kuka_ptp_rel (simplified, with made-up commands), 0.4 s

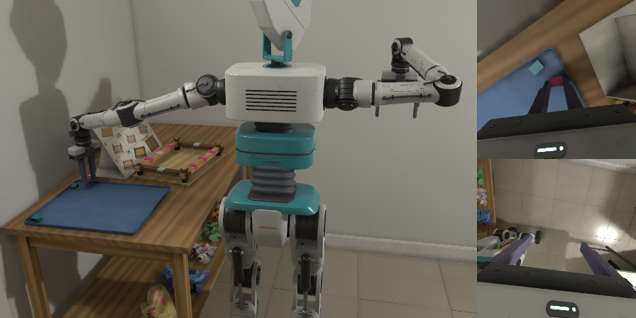R joints 52 93 -29 119 -76 108 -151, 310 -429 1077, 0 0 -100, 0 -100 0, 128. L joints 141 111 -141 36 82 -75 1, 100 811 794, 1 1 -100, 92 -38 1, 33. Torso joints 392. Base. Camera -1553 -242 1623, 90 22 -38, 22 -97 -3

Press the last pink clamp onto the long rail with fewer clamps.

R: PTP_REL {A1 0.08, A2 -0.32, A3 0.21, A4 -0.09, A5 -0.06, A6 0.39, A7 0.16}
L: PTP_REL {A1 -20.09, A2 9.13, A3 21.44, A4 27.70, A5 -4.17, A6 -6.14, A7 8.17}
L: GRIP(0.0)
